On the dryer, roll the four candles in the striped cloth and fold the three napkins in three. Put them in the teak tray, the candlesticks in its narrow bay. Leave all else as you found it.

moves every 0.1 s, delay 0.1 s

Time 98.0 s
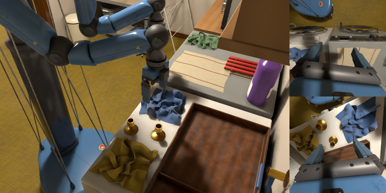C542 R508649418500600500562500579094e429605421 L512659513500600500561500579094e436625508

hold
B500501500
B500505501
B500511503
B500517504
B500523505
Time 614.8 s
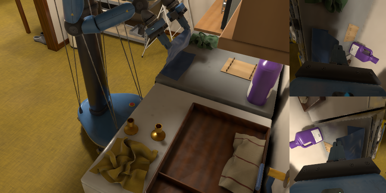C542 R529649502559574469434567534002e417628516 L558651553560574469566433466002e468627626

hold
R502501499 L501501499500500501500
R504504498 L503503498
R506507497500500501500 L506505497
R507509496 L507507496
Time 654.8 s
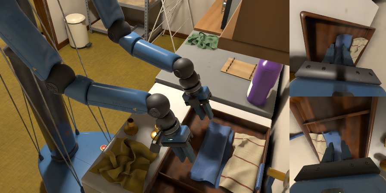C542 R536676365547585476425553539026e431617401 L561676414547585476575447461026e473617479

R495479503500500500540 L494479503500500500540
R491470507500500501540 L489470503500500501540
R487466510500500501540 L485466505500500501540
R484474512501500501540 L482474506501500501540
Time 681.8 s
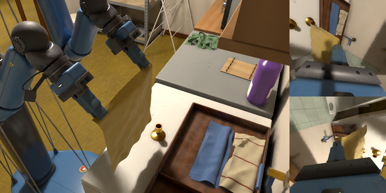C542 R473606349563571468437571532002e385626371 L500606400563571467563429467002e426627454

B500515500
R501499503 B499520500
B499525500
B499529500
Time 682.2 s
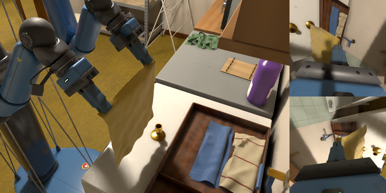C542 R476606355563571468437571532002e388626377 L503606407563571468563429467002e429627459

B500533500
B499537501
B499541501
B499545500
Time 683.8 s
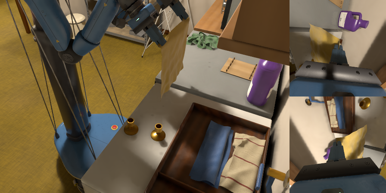C542 R516606437563571468437571532002e426626456 L542606488563571468563429468002e467627538

B499558501
B498556500
B499553500
B499551500
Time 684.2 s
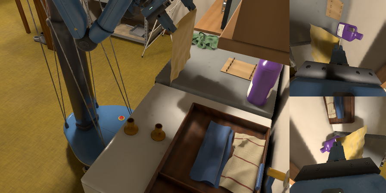C542 R526606457563571468437571532002e438626479 L552606509563571468563429468002e478627562

B499548501
B499545500
B499540500
B499537500
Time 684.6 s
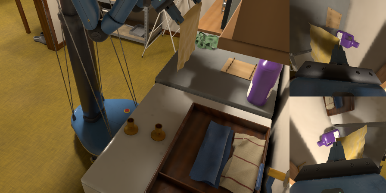C542 R536606479563571468437571532002e447626498 L562606530563571468563429468002e488627581

B499533501
B499529500
B499524500
B500519500
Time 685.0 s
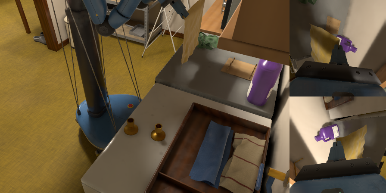C542 R542606491563571468437571532002e453626511 L568606543563571468563429468002e494627594

B500514500
B500509500
B500505500
hold
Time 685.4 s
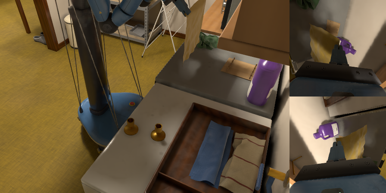C542 R545606496563571468437571532002e456626517 L571606548563571468563429468002e497627600

hold
hold
hold
hold
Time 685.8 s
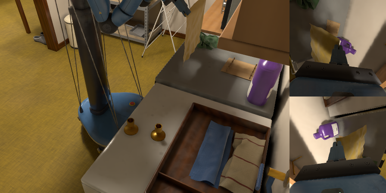C542 R545606496563571468437571532002e457626518 L571606547563571468563429468002e497627601

R500503501 L500503501
R500507500 L500508500
R499512500 L499512500
R498515500 L499515500
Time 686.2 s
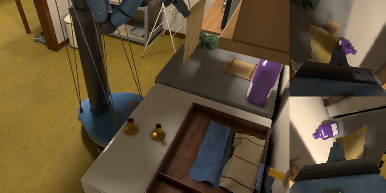C542 R545608496563571468437571532002e455626518 L571608548563571468563429468002e496627602

R498517501 L499517500
R498518501500501500500 L499518501
R498518501 L498518501
R498517501 L498518501500501500500
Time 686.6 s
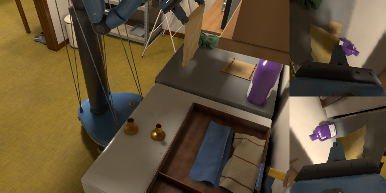C542 R544616496563571468437571532002e449628518 L570616548563571468563429468002e491628606

R497517502 L498518501
R496517502 L497518502
R495517502 L495517502
R493517503 L493516503
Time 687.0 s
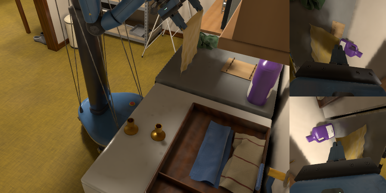C542 R543624497563571467437571533002e442629519 L569624548563571467563429467002e486629611

R492516505 L492515504
R491515506 L491515505
R489513506500500501500 L489513506500500501500
R487511506 L487511507
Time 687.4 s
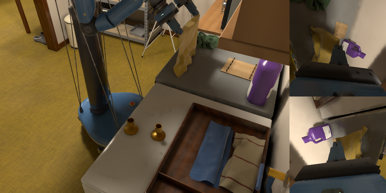C542 R539631499563571467437571532002e434629519 L566631550563571467563429467002e480629617

R486509507501500501500 L486509507501500501500
R485509507 L485509507
R485509507 L485509507
R486510508500500501500 L486510508500500501500
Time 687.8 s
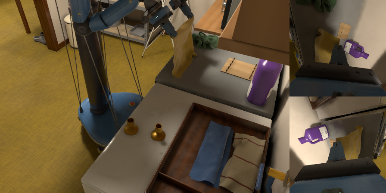C542 R533635502562572468436570533002e426629519 L559635553562572468563430467002e474628623

R486511507 L486511508
R487511506501500501500 L487511507501500501500
R487511507501500501500 L487511506
R487512507 L487512506500500501500
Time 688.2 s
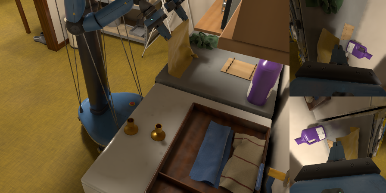C542 R527640505561573468436569534002e418628518 L554640556561573469564431466002e469627630

R488512506500500501500 L488512507500500501500
R488512506501500502500 L488512507501500501500
R489511506 L489511506501500501500
R491510505 L491509504500500501500
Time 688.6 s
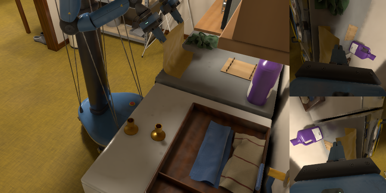C542 R522645508560574469434567534002e412627516 L548645559560574469565432466002e464625636

R493508503 L493507503500500501500
R496504502 L496505502
R498502501 L498503501
R499501500500500501500
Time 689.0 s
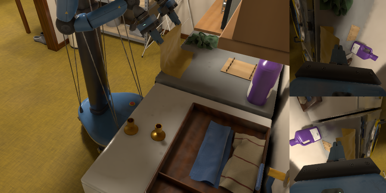C542 R519648510560574469434567534002e408626515 L546648561559574469566433466002e462624639

R500500500
hold
hold
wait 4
R502497500 L501499501
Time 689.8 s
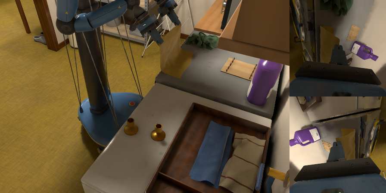C542 R519648510559575469434567534002e408626515 L545648561559574469566433466002e462624640

R505494499 L503498501
R509492499 L506497501
R513492498 L508497500
R516494497 L511497499
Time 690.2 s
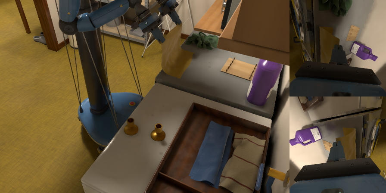C542 R522645509559575469434567534002e411626516 L547647561559574469566433466002e462624638

R517495496 L513498498
R516499495 L513501497
R514503495 L513504497
R513507495 L513508496
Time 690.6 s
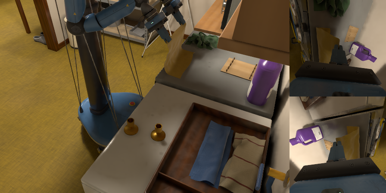C542 R529644507559575469434566534002e419628517 L553647560559574469566433466002e464625634

R512512495 L512512495
R512515495 L511514494
R511515495 L512515495
R511515495 L512515495
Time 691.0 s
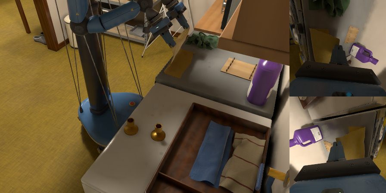C542 R535650505559575469434567534002e423628518 L558653557559574469566433466002e467627630

R511514495 L512514495500500501500
R511513495501500501500 L511513495501500502500
R511513495501500502500 L511512494501500502500
R512513495501500502500 L511513495501500502500
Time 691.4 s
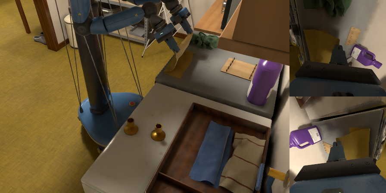C542 R539656503558575470433566535002e426629519 L563659555558576470567435465002e470628626

R511513495501500502500 L511513495501500502500
R511512495501500503500 L511513495502500502500
R510513495502500503500 L511513495502500502500
R511513494502500502500 L511513495501500503500
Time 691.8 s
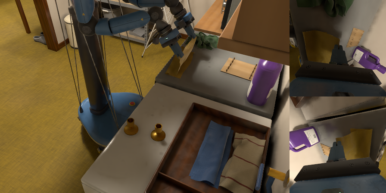C542 R545662500555578471431563536002e432629519 L568665553556578471569437464002e474629621

R510513494501500502500 L510513495501500503500
R510511496501500502500 L509512496
R508510496501500502500 L508510496501500501500
R505507497 L506507497501500501500
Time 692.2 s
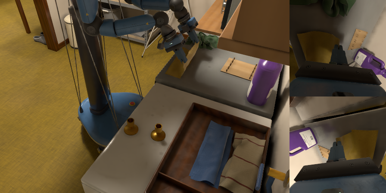C542 R549668498553580473429560537002e438629519 L573671551553580472571440463002e479629617

R503505498500500501500 L503504498
L501502499
hold
hold
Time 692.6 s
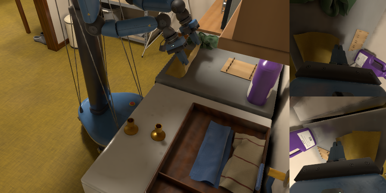C542 R550670497552581473428559537002e440629519 L574672550553581473571441462002e481629616

hold
R498501501500500499500 L498501501
R496502502499500498500 L496502502499500499500
R493503503498500497500 L493503503498500497500
R490504504498500497500 L491503504498500497500
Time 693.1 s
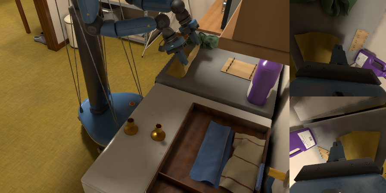C542 R550670498553580472429560537002e439629519 L574673550553580472571440463002e480629616

R489505505499500497500 L491503504498500497500
R488505506499500497500 L490503505499500497500
R489505506499500497500 L490504505499500497500
R490505506498500497500 L491505505498500497500
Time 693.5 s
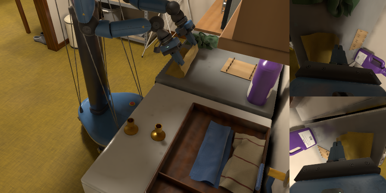C542 R545672500557577470432564536002e432629519 L570674552557577470568436465002e475629621

R489505505498500497500 L491505505498500497500
R489506505498500497500 L491504505498500497500
R490507505499500497500 L491505505499500497500
R490508505499500497500 L491506504499500496500
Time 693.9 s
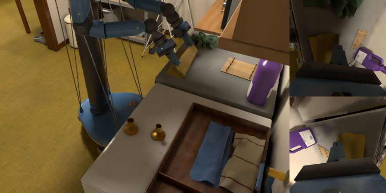C542 R540675502560573468435568534002e425629519 L566676554560573468565432466002e470628625

R490508505498500497500 L491507504498500497500
R491508505498500497500 L491506504498500497500
R491508505499500497500 L491507505499500497500
R491509505499499497500 L492507504499500497500
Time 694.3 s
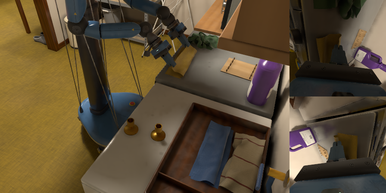C542 R537678504563570467438571532002e420628518 L562679556563570467562429468002e466627629

R491509505499499497500 L493508504498500497500
R492509504499500498500 L493507503
R493509503499500498500 L494507503499500498500
R495508503499500498500 L495507503499500498500
